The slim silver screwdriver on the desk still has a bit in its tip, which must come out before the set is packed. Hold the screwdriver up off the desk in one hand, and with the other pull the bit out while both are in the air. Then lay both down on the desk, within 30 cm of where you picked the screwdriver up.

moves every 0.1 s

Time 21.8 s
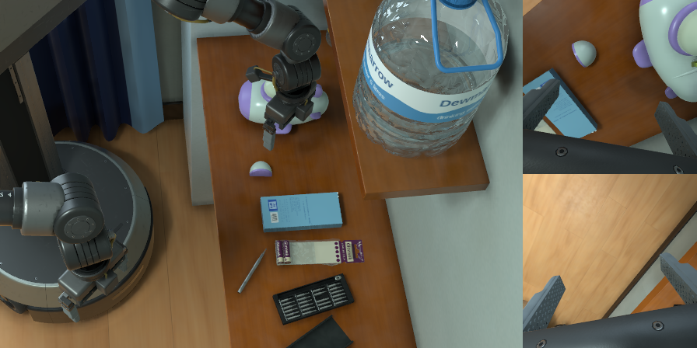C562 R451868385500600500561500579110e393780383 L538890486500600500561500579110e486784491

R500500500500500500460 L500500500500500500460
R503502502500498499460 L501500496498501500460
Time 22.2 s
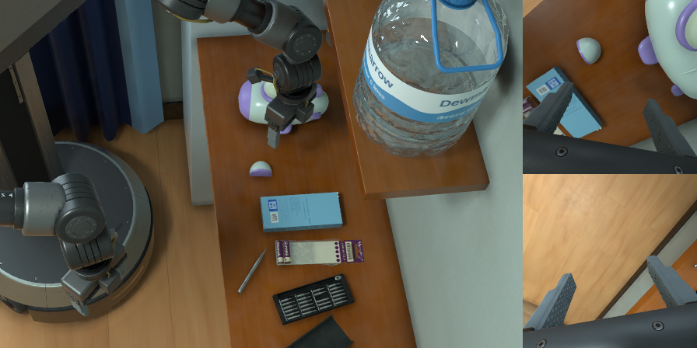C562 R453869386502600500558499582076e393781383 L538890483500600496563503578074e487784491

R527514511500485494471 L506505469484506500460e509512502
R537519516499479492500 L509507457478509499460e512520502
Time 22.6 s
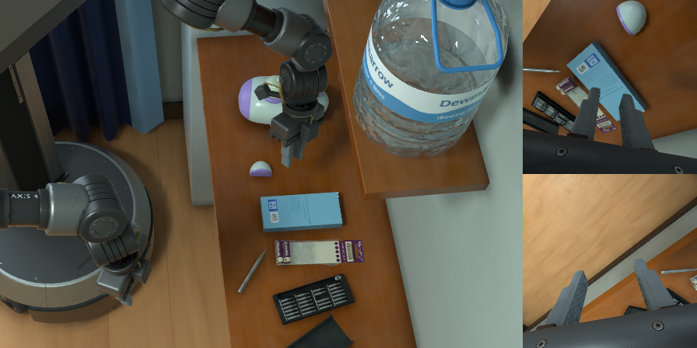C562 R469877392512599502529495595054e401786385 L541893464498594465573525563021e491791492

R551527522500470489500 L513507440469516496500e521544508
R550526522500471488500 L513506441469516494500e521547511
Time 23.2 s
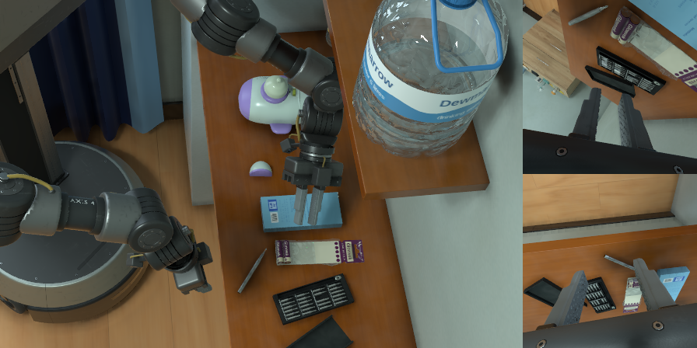C562 R499893405530594515467496594054e419800394 L547895431489559420592536513022e504821501

R550526524500470488500e532531528 L505501473482513489500e515539525
R547527523499471488500 L502500484488509491500e510526519
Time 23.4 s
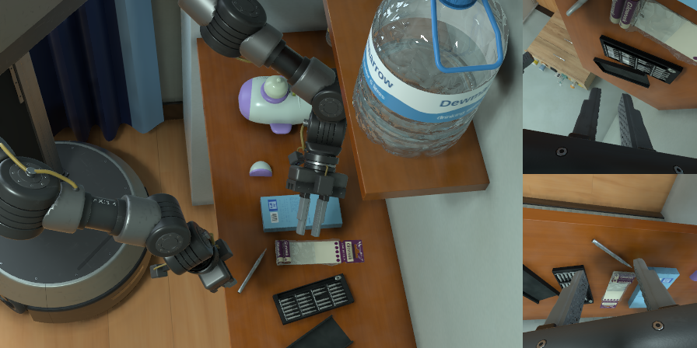C562 R510899410533592521448499585054e426806399 L548896426485551415595531502022e507829506

R544528521499473489500 L499500491493506494500e505515511
R535531518500478491500 L499499496496503497500e501508504
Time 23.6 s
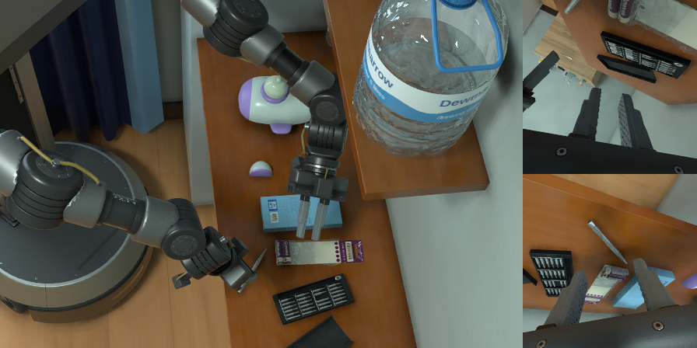C562 R518905414535590527433504574054e433813407 L548896425484548414596527497022e509833509

R523535511500486494500 Le500503501
R511532505500494496500
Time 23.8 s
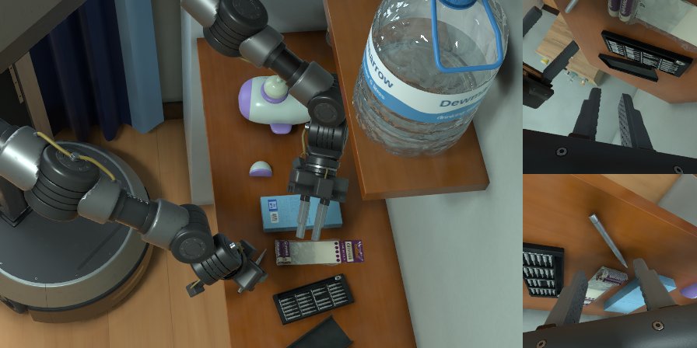C562 R522912416536588530427506568054e438823415 L548896425484547413596527497022e509834509

R504524502500498498500
R500513500 L499500500
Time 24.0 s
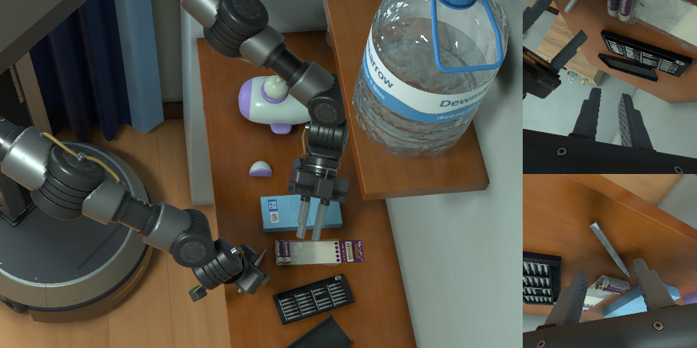C562 R523916416536588531427506568054e439829419 L548896425484547413596527497022e509834509

hold
hold
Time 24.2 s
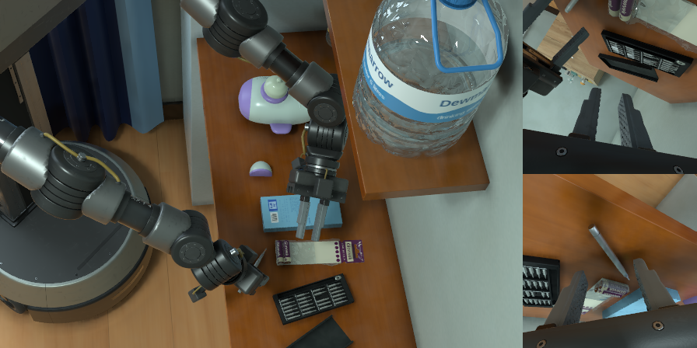C562 R522917416536588531427507568054e439830420 L548896425484547413596527497022e509834509

hold
R499501500501500502471
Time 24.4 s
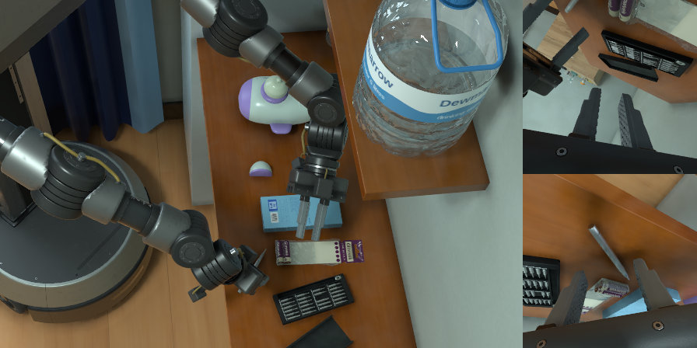C562 R522917416536588531427506568054e439830420 L548896425484547413596527497022e509834509

R498502501503500504500e506514518
R498507502503501504500
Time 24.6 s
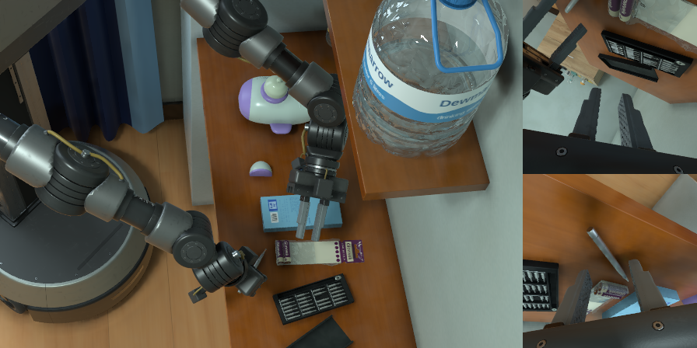C562 R522917416534588533427502568037e440833423 L548896425484547413596527497022e509834509

R499511503502501503500
R500512502
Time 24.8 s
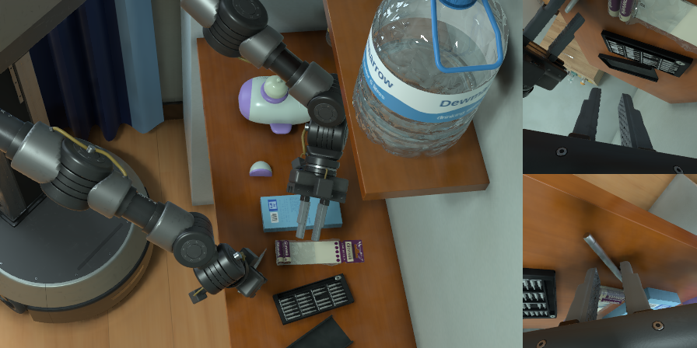C562 R522920417532589534427500568025e441838427 L548896425484547413596527497022e509834509

R500509501
hold
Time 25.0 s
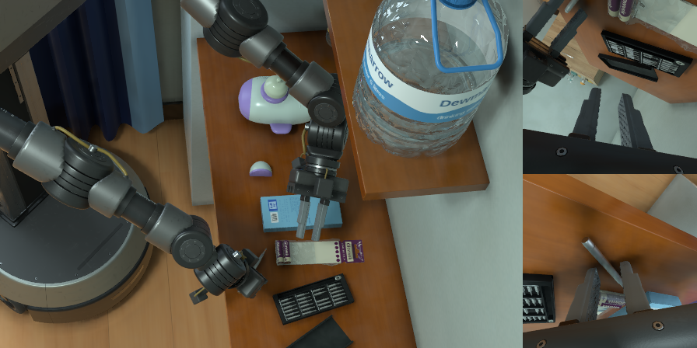C562 R522921417532589534427500568025e441842430 L548896425484547413596527497022e509834509

hold
hold
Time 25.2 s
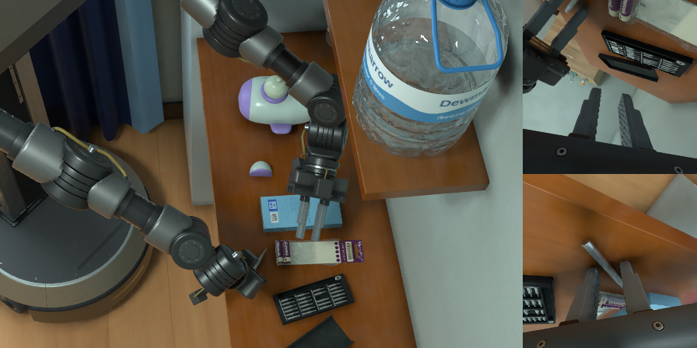C562 R522922417532589534427500568025e441842430 L548896425484547413596527497022e509834509

R500500500500500500475
hold
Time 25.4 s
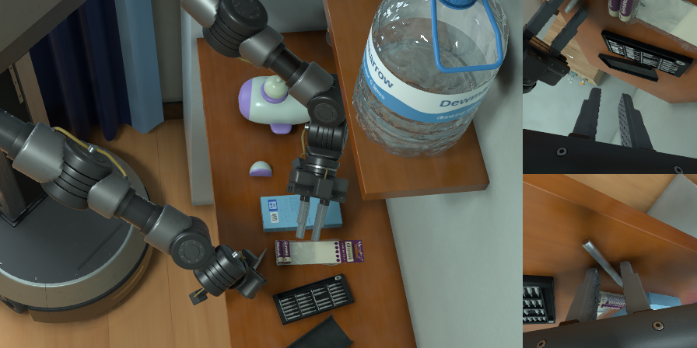C562 R522922417532589534427500568025e441842430 L548896425484547413596527497022e509834509

hold
hold
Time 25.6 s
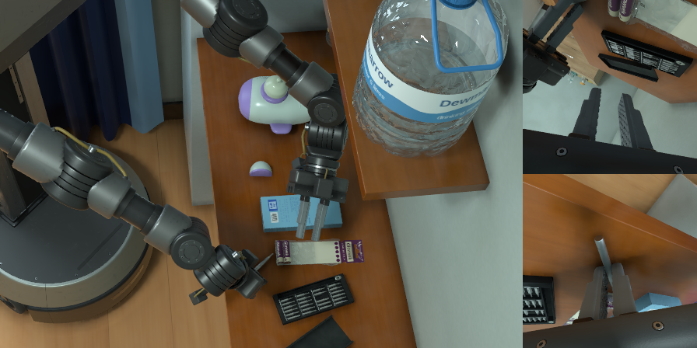C562 R522922417532589534427500568007e441842430 L548896425484547413596527497022e509834509

hold
hold
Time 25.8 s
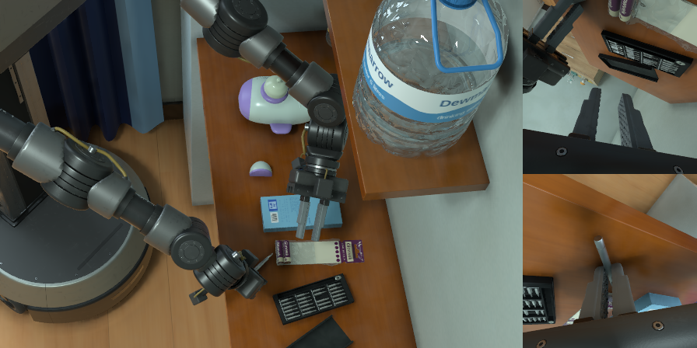C562 R522922417532589534427500568007e441842430 L548896425484547413596527497022e509834509

hold
hold
R500495500 L498499501500502498500
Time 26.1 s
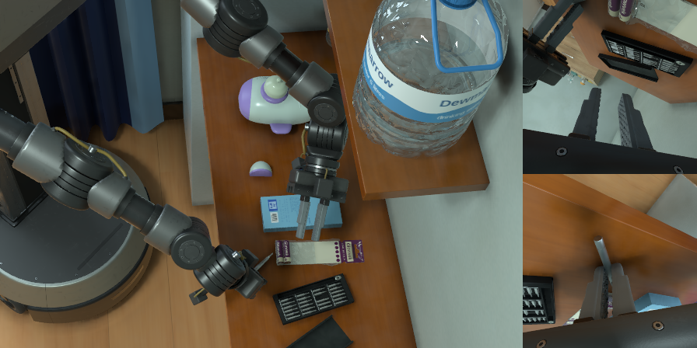C562 R522922417532589534427500568007e441842430 L548896425484547413596527497022e509834509

R500490500 L496499501500505497500
R500480499e503470485 L493499503499509496500e510507515
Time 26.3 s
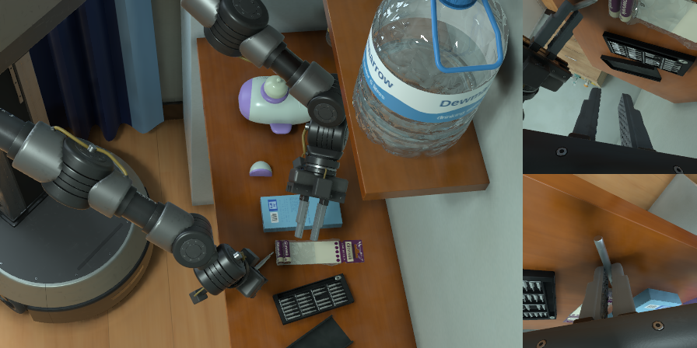C562 R522919417532588534427500568007e441840429 L547896425481548414597524492022e509834509

R499474500501500499500e499464474 L491499505499513495500e513508521
R499466503508499493500 L488498507498517494500e512505519
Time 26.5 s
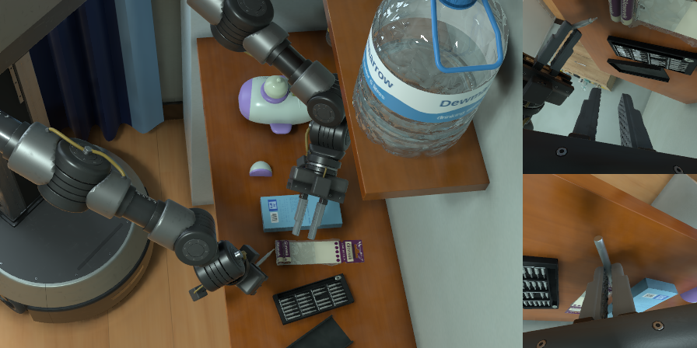C562 R522913417534587535427501569007e441833424 L545895426475548416596520482022e512835513

R498464506516497487500 L483499507497521493500e506502510
R499470504521497483500 L478499508495526492500e499501499
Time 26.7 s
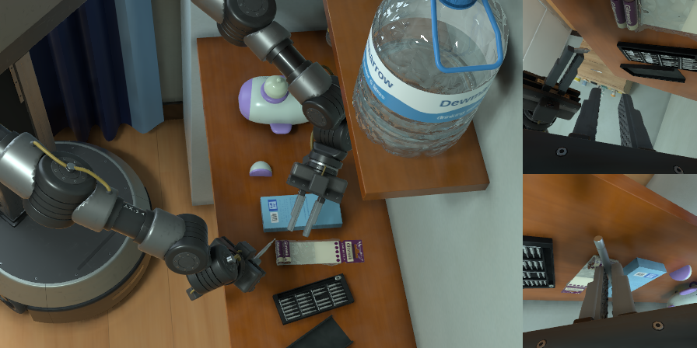C562 R522906418542579546426500567007e436827414 L542895428464547419593515467022e514836516

R499482503521497483500 L476498509493529491500e493504492
R499492502517498486500 L479499510493526492500e490509491
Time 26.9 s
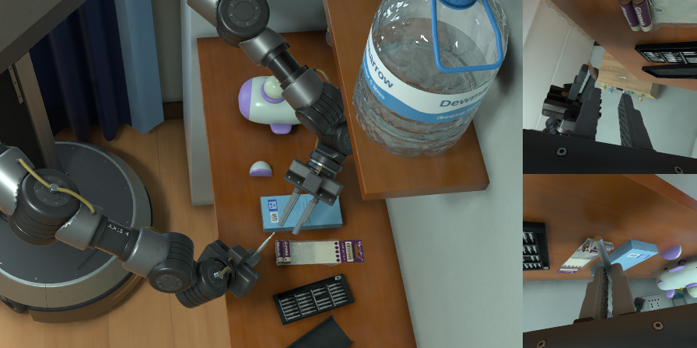C562 R522903419549566556425500566007e431830408 L537895430451546426585507448022e512836515

R500496502511499490500 L485499509493520494500e491511493
R500498502506500495500 L491499507495512496500e494509496
